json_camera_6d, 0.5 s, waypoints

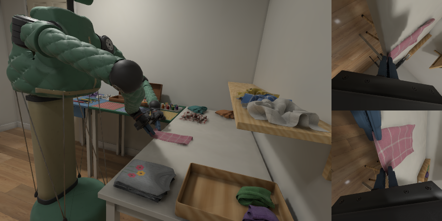R -82 144 1080, 63 77 -13, 66 -61 -44, 9. L -48 126 1163, 16 76 -63, 56 -60 -57, 3. Base. Camera 1213, 8 -96 -25
{"right": {"position": [-0.082, 0.144, 1.080], "rotation": [0.417, -0.192, 0.889, 0.656, -0.614, -0.440], "gripper": 0.009}, "left": {"position": [-0.048, 0.126, 1.163], "rotation": [0.812, 0.264, 0.521, 0.562, -0.595, -0.574], "gripper": 0.003}, "base": [0.000, 0.000, 0.000]}

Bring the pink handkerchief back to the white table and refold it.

{"right": {"position": [-0.085, 0.143, 1.081], "rotation": [0.417, -0.191, 0.888, 0.655, -0.615, -0.440], "gripper": 0.004}, "left": {"position": [-0.050, 0.125, 1.165], "rotation": [0.811, 0.263, 0.522, 0.563, -0.594, -0.575], "gripper": 0.000}, "base": [0.000, 0.000, 0.000]}
